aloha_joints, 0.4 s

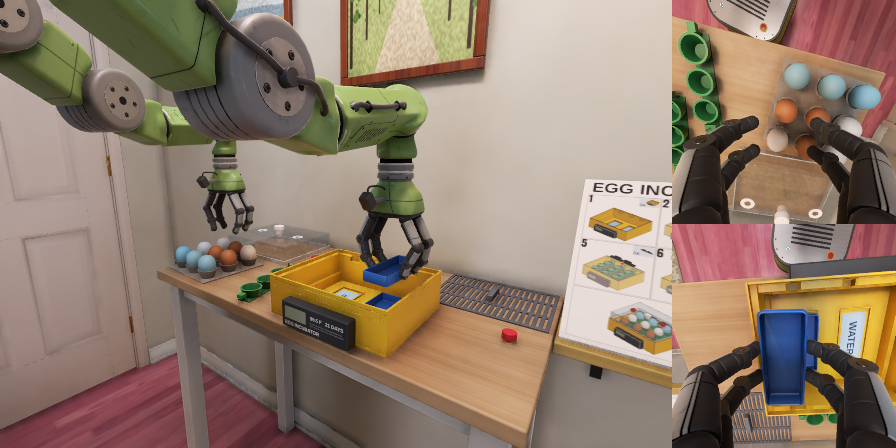R joints -14 -9 55 50 140 118 55, 497 -94 122, 0 -1 -100, -17 99 -1, 45, tips 18 -31 146, 18 30 146, -18 30 146, -18 -31 146. L joints 30 -29 76 46 143 114 46, 403 386 125, 0 0 -100, -40 91 0, 56, tips 18 36 147, 18 -36 147, -18 -36 147, -18 36 147. Torso joints 848. Base. Camera 52 -463 320, 63 75 -21, 76 -65 0
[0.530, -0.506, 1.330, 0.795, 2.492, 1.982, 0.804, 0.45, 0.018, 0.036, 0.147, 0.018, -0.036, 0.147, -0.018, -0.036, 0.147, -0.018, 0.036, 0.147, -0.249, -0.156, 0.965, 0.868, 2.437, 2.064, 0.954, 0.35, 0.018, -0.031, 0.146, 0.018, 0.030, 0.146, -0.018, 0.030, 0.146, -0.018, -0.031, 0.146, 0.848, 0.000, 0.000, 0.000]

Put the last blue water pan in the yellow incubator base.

[0.531, -0.506, 1.330, 0.795, 2.493, 1.982, 0.803, 0.45, 0.018, 0.036, 0.147, 0.018, -0.037, 0.147, -0.018, -0.037, 0.147, -0.018, 0.037, 0.147, -0.468, 0.002, 0.847, 0.761, 2.501, 1.960, 1.198, 0.24, 0.018, -0.018, 0.142, 0.018, 0.012, 0.141, -0.018, 0.011, 0.141, -0.018, -0.012, 0.141, 0.847, 0.000, 0.000, 0.000]
